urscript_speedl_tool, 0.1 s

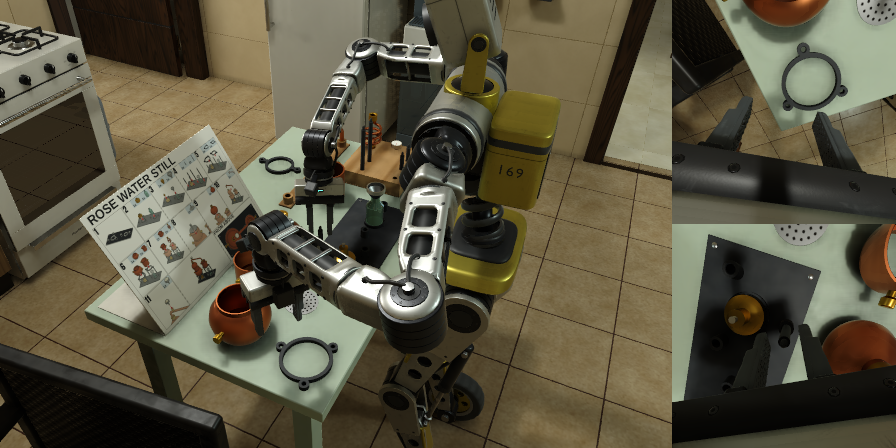R -39 852 1058, 1 97 -25, -100 0 -6, 32. L -107 796 722, 0 100 0, 88 0 48, 66. Base. Camera 945, 0 62 78, 100 0 0

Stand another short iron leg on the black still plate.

speedl(in_tool([-0.024, -0.033, -0.131, 0.00, 0.00, 0.00]), a=5) # right
rq_move(181) # right
speedl(in_tool([0.000, 0.000, 0.000, 0.00, 0.00, 0.00]), a=5) # left
rq_move(103) # left
set_base([0.000, 0.000, 0.00])
